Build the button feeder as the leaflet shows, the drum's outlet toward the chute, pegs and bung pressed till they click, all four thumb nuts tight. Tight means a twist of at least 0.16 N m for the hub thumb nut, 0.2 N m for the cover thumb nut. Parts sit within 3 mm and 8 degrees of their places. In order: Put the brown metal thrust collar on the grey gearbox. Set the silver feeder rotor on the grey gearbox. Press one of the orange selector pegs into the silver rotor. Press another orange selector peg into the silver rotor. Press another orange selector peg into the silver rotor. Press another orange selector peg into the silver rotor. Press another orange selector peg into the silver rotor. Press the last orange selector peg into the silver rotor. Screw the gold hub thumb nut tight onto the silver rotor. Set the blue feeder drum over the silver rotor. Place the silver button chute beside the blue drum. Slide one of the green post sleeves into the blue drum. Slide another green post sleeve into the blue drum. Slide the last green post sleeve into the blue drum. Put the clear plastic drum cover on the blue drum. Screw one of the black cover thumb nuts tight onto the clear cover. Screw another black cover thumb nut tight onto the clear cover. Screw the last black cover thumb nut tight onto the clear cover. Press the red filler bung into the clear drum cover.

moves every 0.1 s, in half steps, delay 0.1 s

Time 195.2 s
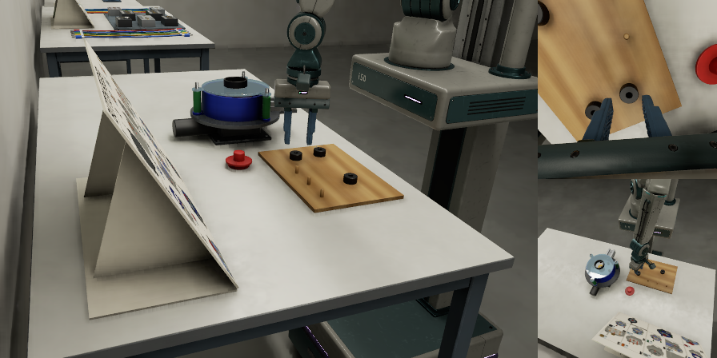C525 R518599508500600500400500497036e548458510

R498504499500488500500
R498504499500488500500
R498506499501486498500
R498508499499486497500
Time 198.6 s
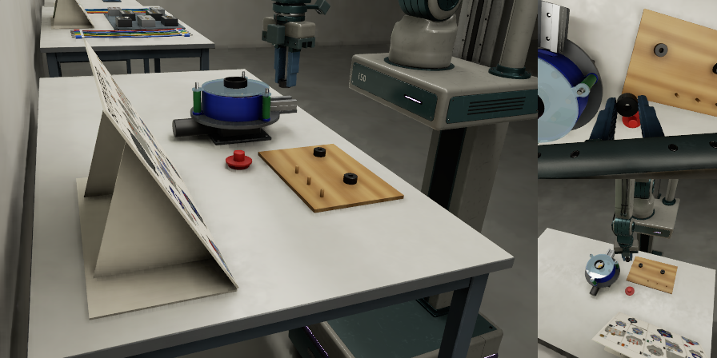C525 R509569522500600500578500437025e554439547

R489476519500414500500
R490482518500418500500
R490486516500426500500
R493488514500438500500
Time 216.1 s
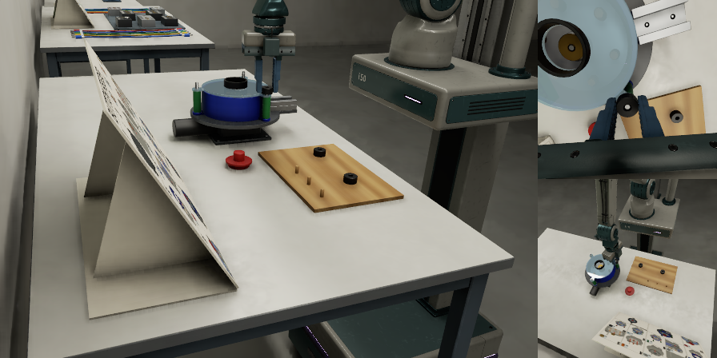C525 R500579535501600499600499497025e542445549

R498500499502612501500
R498500499502612501500
R498500499502612501500
R498500499502612501500
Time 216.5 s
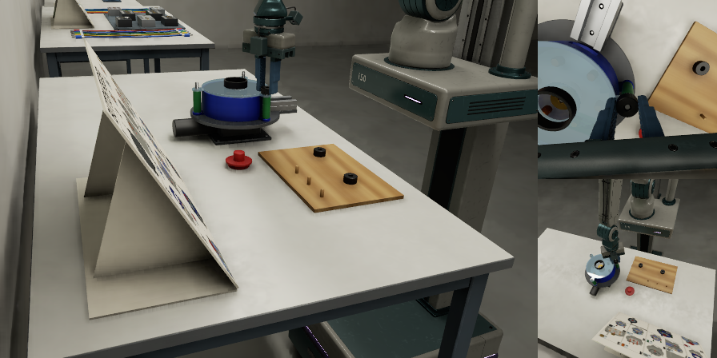C525 R500579535501600500565499424025e544445542

R498498499502610501500
R498498499502610501500
R498498499501612503500
R498498499501612503500
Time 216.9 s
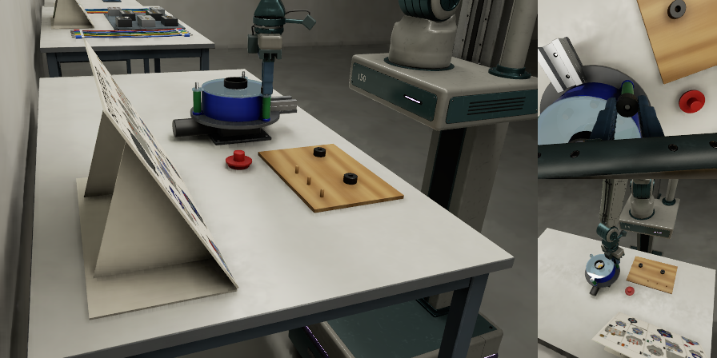C525 R500579535501600499488499401025e546446535

R498498499502610501500
R500498500502610501500
R500498500502610501500e513514450
R500498500502610501500
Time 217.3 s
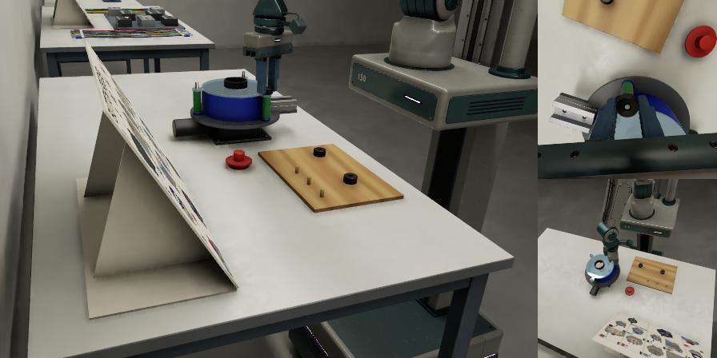C525 R500580535500600499418500442025e549448526

R500498500502610501500
R500498500502610501500
R500498500503610499500
R500498500502610501500
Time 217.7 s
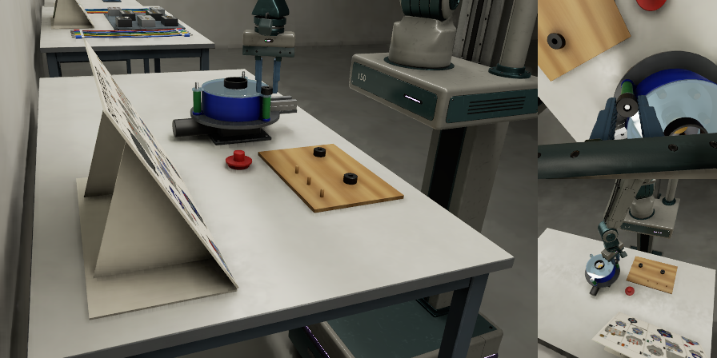C525 R500580535500600499402500522025e551452516

R500498500502610501500
R500498500502610501500
R500498500502610501500
R500498500502610501500
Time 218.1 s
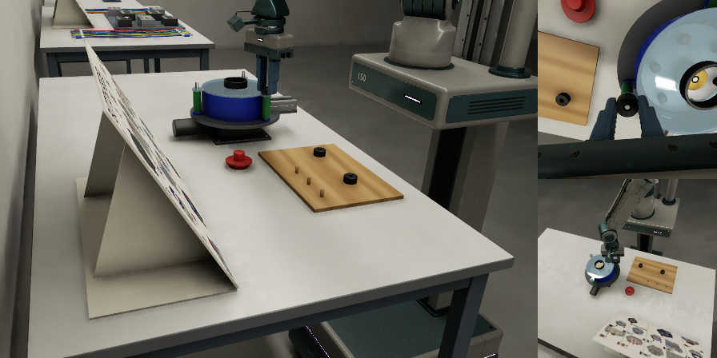C525 R500580535501600499450501587025e554458507

R500498500502610501500
R500498500502602501500
R498496499502562501500
R498496499502522501500
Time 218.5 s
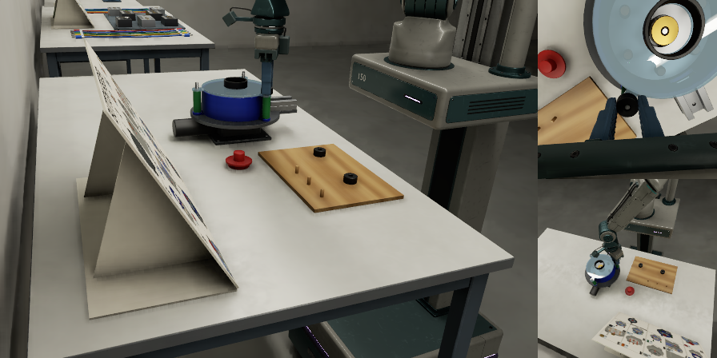C525 R500580535501600499524501597025e556463500

hold
hold
R500500500500500500500
hold
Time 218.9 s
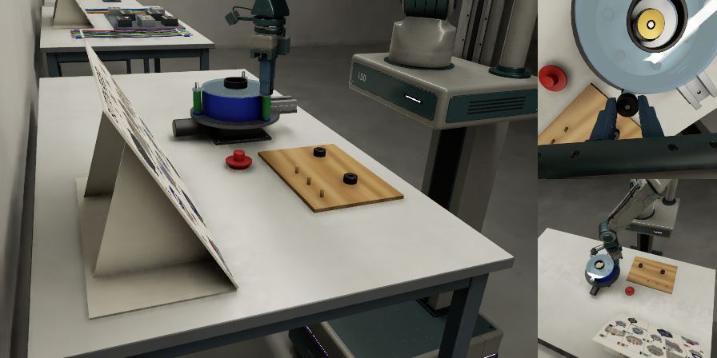C525 R501580535501600499529501596025e556464500

hold
hold
R500500500500500500500
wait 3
R500500500500500500516
R500498500500496500500
R498498499502486501500
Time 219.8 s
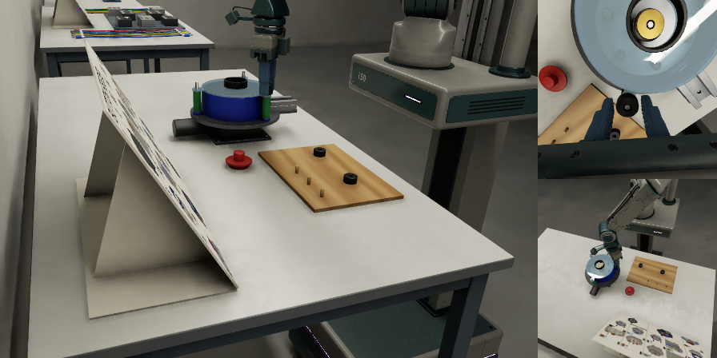C525 R500580535501600499528501596041e556463500

R500498500502450501500
R500500500500412500500
R499500502498394499500
R499500502498392499500
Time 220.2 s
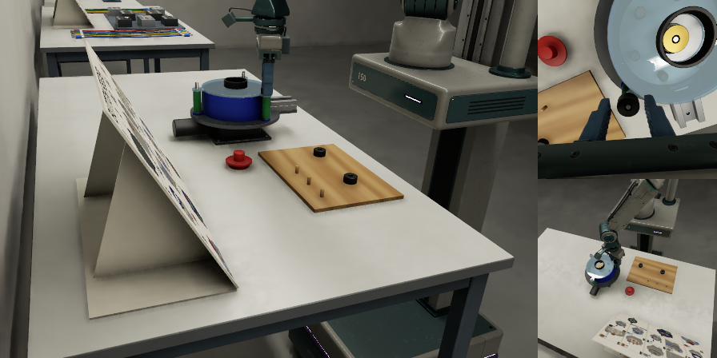C525 R500580535501600500472501596041e554458506

R500498500500392500500
R500498500500390500500e491476537
R500500500498390499500
R500500500498392499500
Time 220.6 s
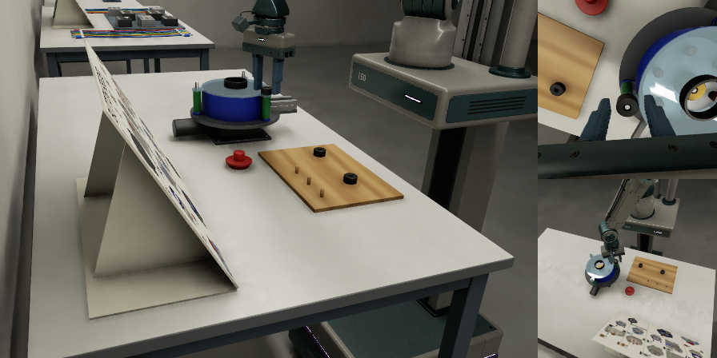C525 R500580535500600500411501545041e552453515

R499500502500392500500
R500500500500392500500
R500500500501392498500
R500500500499392497500
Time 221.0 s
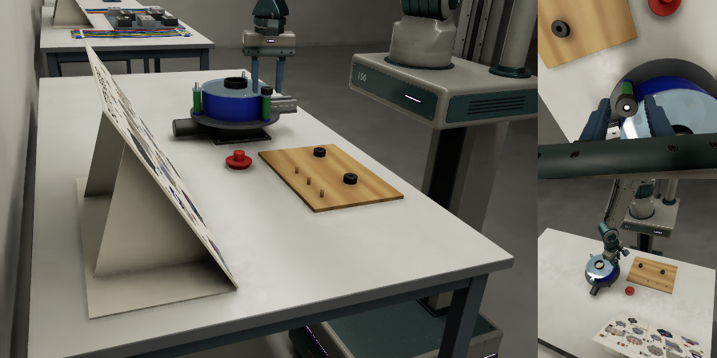C525 R500580535500600500406500465041e549449524

R500500500498390499500
R499498502498390499500
R502500501500392500500
R500500500500392500500
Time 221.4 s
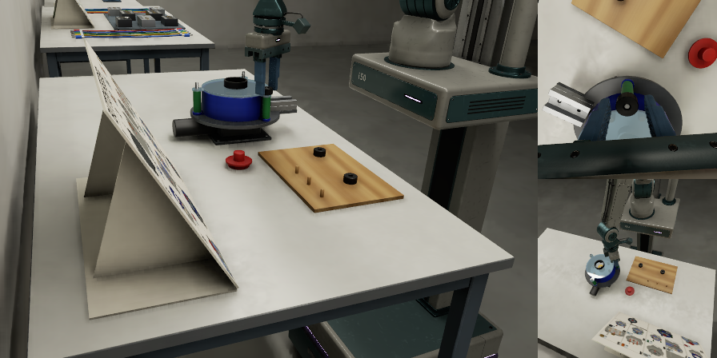C525 R500579535500600500462500407041e546446533

R500500500498392499500e492496529
R500500500498392499500
R500500500500392500500
R500500500500392500500
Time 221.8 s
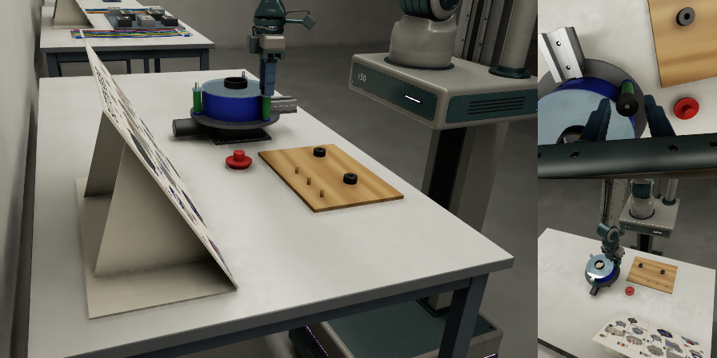C525 R500579535500600500542500409041e545445540

R500500500500392500500
R500500500500392500500
R500500500498392499500
R500500500498398499500
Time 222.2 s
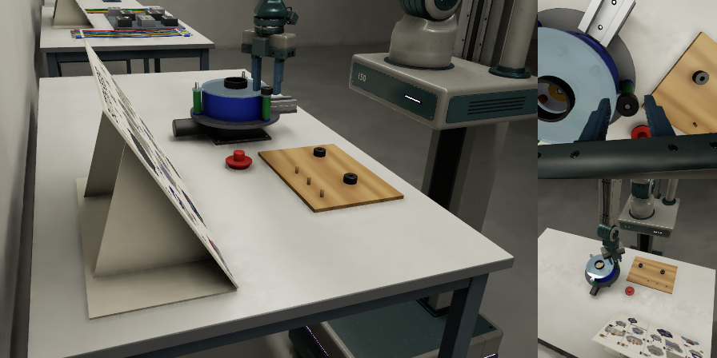C525 R500580535500600500595500470041e542445548

R500500500500436500500
R500500500500476500460
hold
R499500502500510500500
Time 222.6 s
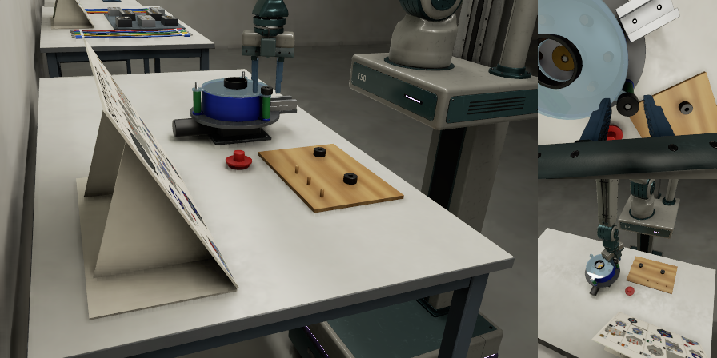C525 R500580535501600500600499499026e541445550

R499500502500550500500
R499500502502590501500
R499500502502608501500
R499500502500612500500
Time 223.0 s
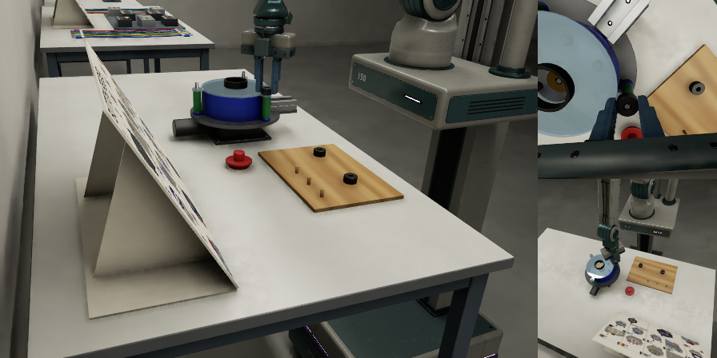C525 R500580535501600500584499446026e543445546

R499500502502612501500
R500500500502610501500
R500500500502610501500
R500498500502610501500
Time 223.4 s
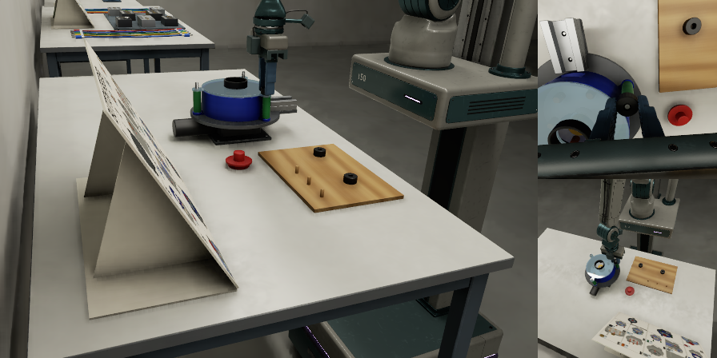C525 R500580535500600499516499401026e545445539

R500498500502608501500
R500498500502608501500
R500498500502610501500e513510451
R500498500503610499500
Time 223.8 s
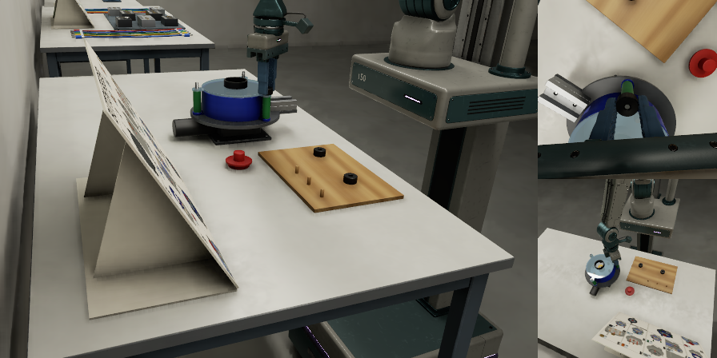C525 R500580535500600499430500429026e547447530

R500498500503608499500
R500498500502608501500
R501498498502610501500
R499498497502610501500
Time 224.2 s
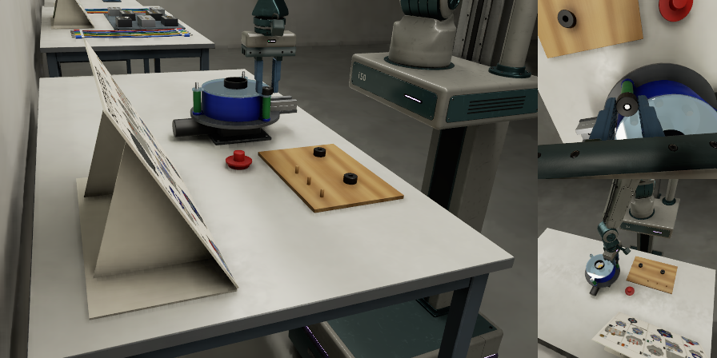C525 R500580535501600500400501493026e550450521

R499498497502610501500
R499498497502610501500
R498498499501608503500
R498498499501608503500
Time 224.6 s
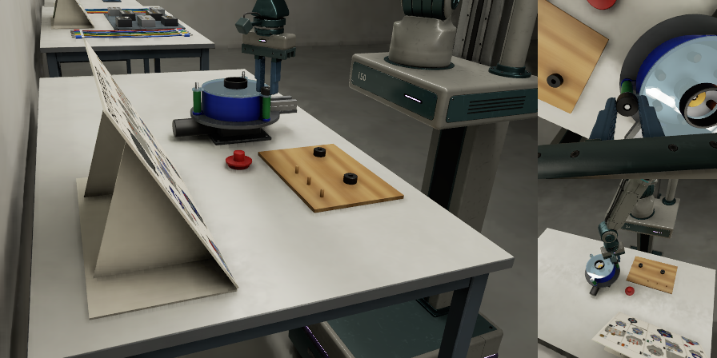C525 R501580535501600500427501569026e552455511

R498498499501610503500
R498498499501610503500
R496498499501610503500e516536453
R496498499502602501500
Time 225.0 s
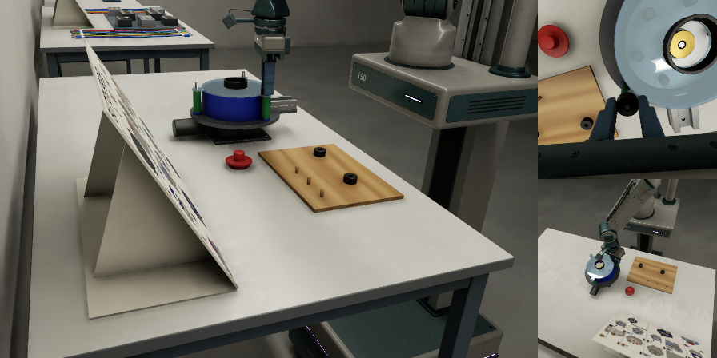C525 R501580535501600499512501599026e555461502

R496498499502564501500
hold
hold
hold
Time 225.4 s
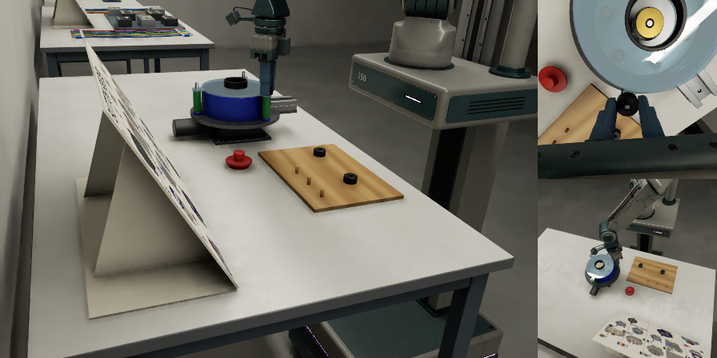C525 R501580535501600499530501595026e556464499

R500500500500500500500
hold
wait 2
R500500500500500500500
hold
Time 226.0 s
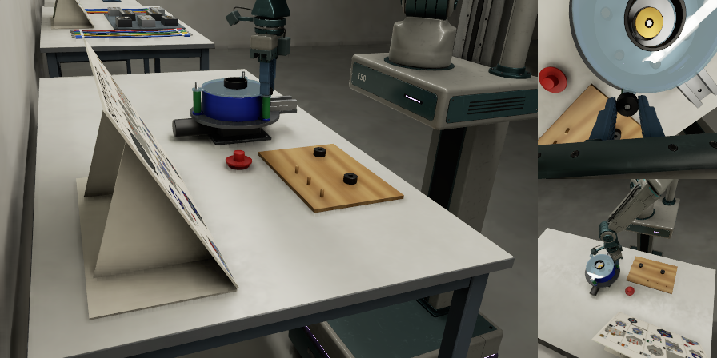C525 R501580535501600499531501595026e556464499

hold
hold
R500498500500494500515
R498498499502484501500
R500498500502452501500
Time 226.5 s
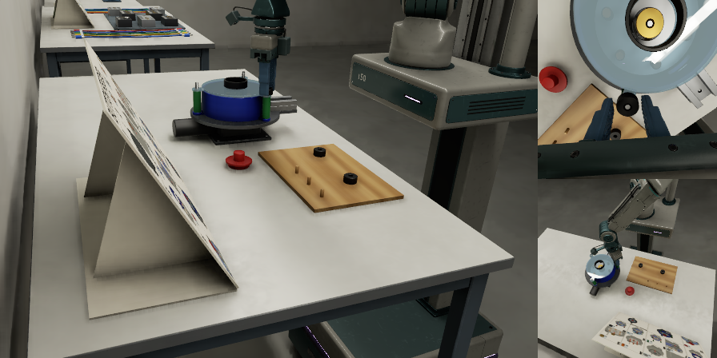C525 R500580535501600499527500596041e556464499

R502500501500416500500
R501500503498400499500
R499500502500398500500
R500500500500398500500e490476535
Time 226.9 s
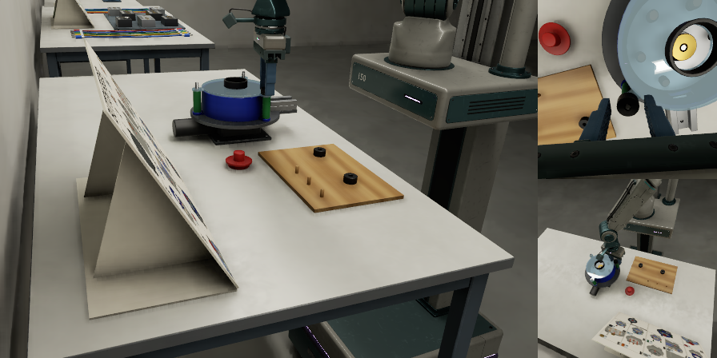C525 R500580535500600500459500591041e554457507

R500500500501398498500
R499500502501398498500
R499500502498398499500
R500500500498398499500
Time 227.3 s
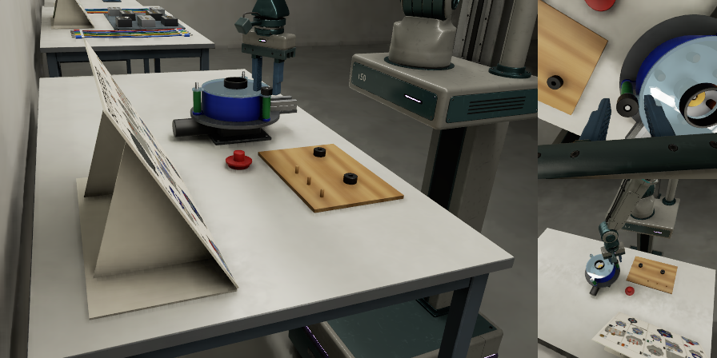C525 R500580535500600500407500537041e551453515

R500500500498398499500
R500500500500398500500
R500500500500398500500
R500498500499398497500
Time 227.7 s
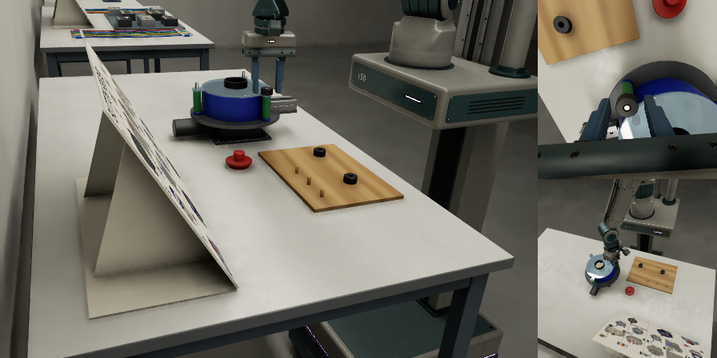C525 R500580535500600500408500461041e549449524

R500498500499398497500
R499500502500398500500
R500500500500400500500e492494529
R500500500498400499500
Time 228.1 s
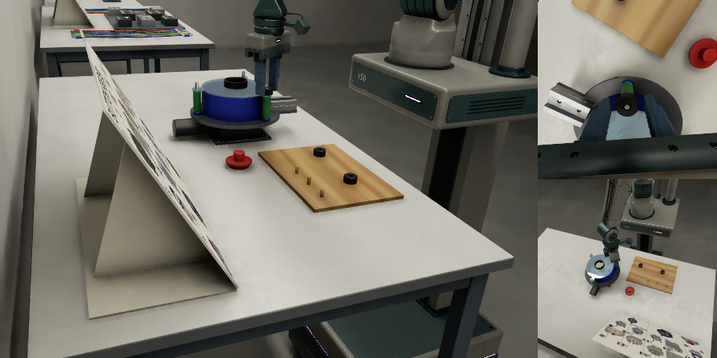C525 R500580535500600500461500408041e547447532

R500500500498398499500
R499500502500398500500
R500500500500398500500
R501500498498398499500
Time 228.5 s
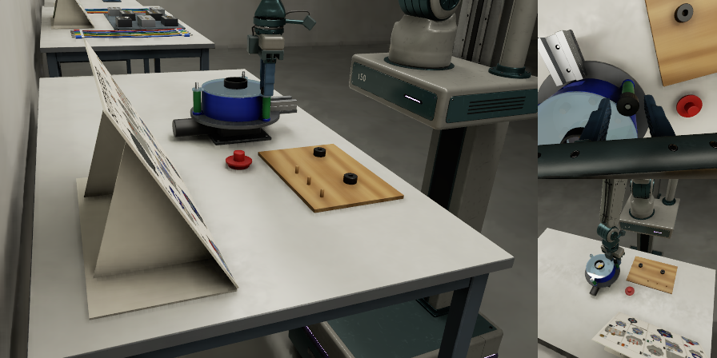C525 R500580535500600500537500407041e544445540

R500500500498400499500
R500500500500400500500
R500500500500404500500e493500521
R500500500500438500500
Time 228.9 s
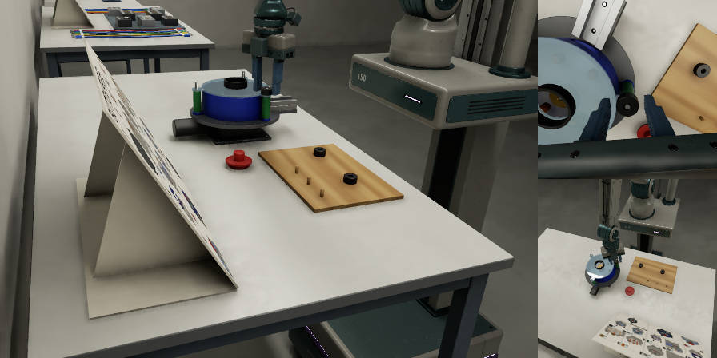C525 R500580535500600500590500457041e542445546

R500500500500476500460
R500500500500498500500
R500500500500512500500
R499500502500548500500
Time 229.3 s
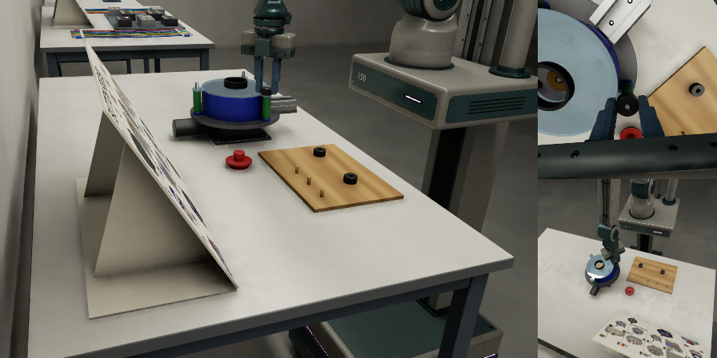C525 R500580535500600500593499464026e542445546

R499500502500588500500
R500500500500606500500
R500500500502608501500
R502500501502608501500
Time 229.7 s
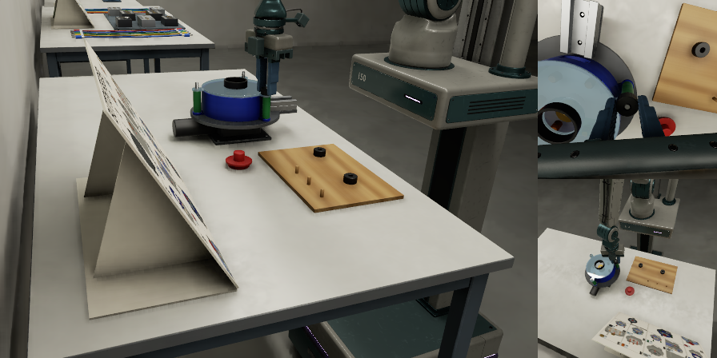C525 R500580535500600499546499411026e544445540

R502500501502608501500
R502500501502606501500
R502500501502606501500
R502500501503608499500
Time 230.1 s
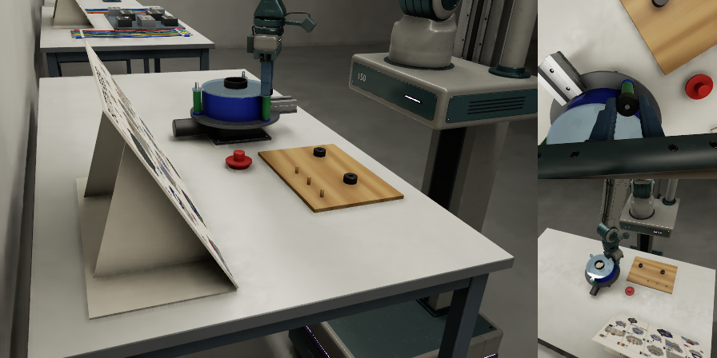C525 R500580535500600499467499406026e546446533

R502500501503608499500
R501500498502606501500
R501498498502606501500
R501498498500608500500
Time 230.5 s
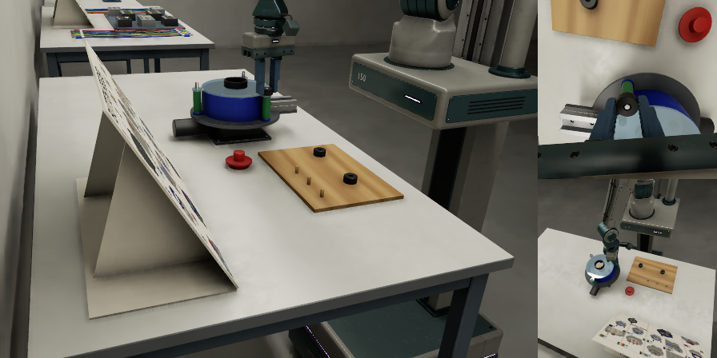C525 R500580535500600500409500459026e549449525

R501498498500608500500e515518452
R501498498500606500500
R501498498502606501500
R501498498502606501500
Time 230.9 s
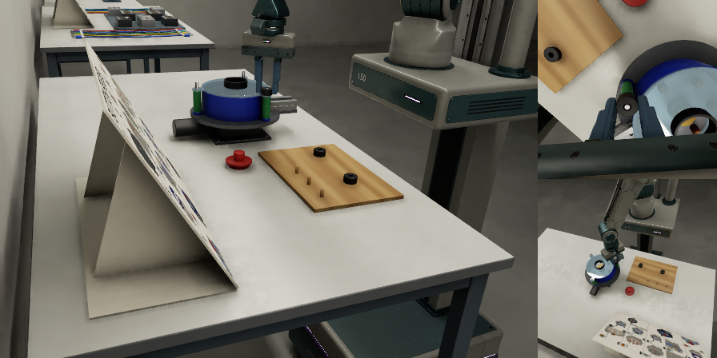C525 R501580535500600500408501538026e552453515

R499498497502608501500
R499498497502608501500
R499498497501604503500
R499498497501584503500
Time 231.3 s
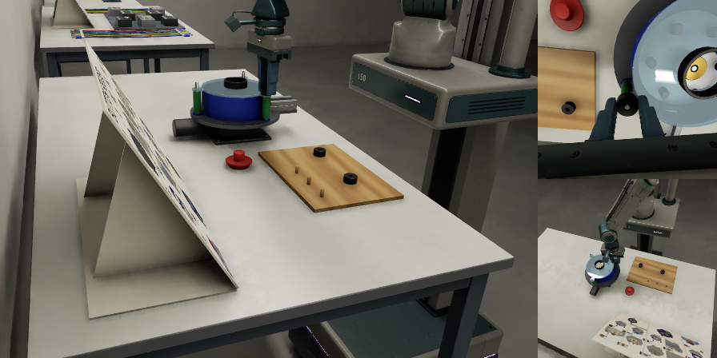C525 R501580535501600499464501593026e554458506

R498498499502564501500
R498498499502554501500
R498498499502552501500
R498498499502552501500
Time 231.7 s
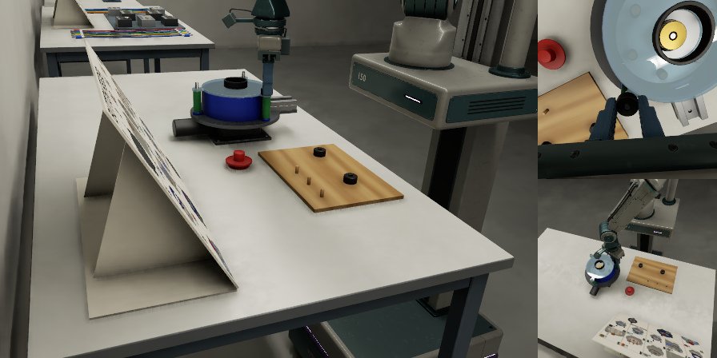C525 R501580535501600499507500600026e555462501

R498498499502550501500
R498498499499532502500
R501498498500512500500
hold
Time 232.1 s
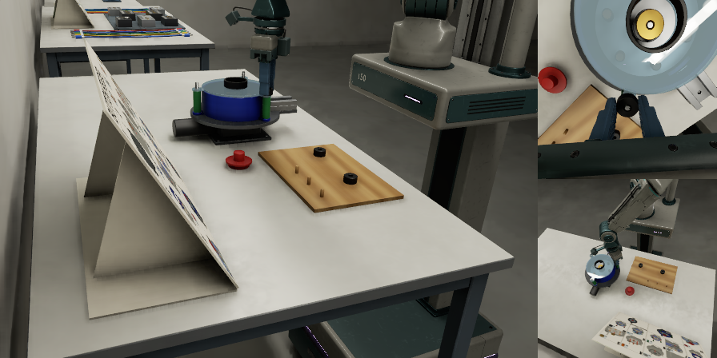C525 R500580535500600500531500595026e556464499

hold
R501498498500522500500
R500498500500540500500e506516483
R501498498500530500500
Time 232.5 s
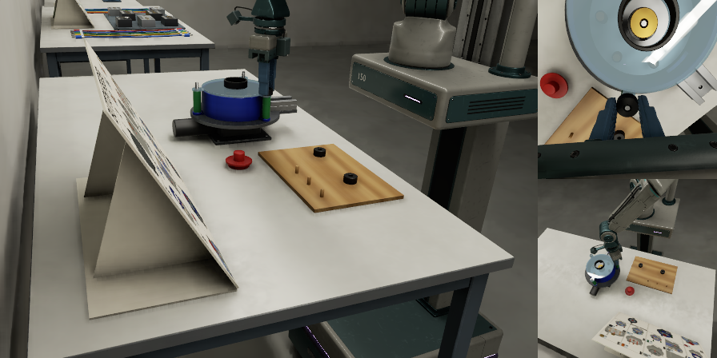C525 R500580535500600499545500589025e557466497

hold
hold
R499498497500500500511
hold
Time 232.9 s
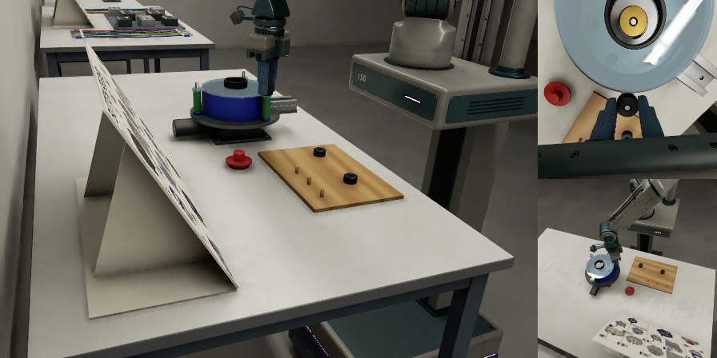C525 R500580535500600500549500587025e557466496

hold
R501500503
hold
hold
